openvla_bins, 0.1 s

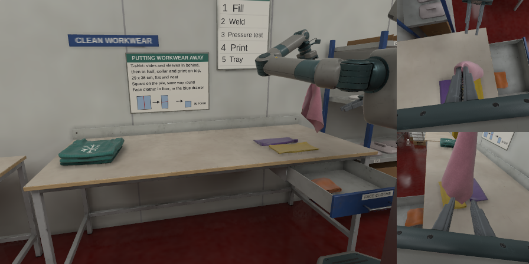R 903 -143 1496, -89 42 21, 12 -21 97, 37. L 699 -324 1466, 42 85 30, 21 23 -95, 3. Base. Camera 1285, -2 -97 -24

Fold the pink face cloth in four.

128 132 129 130 126 129 74 128 128 128 128 128 129 8 128 128 128
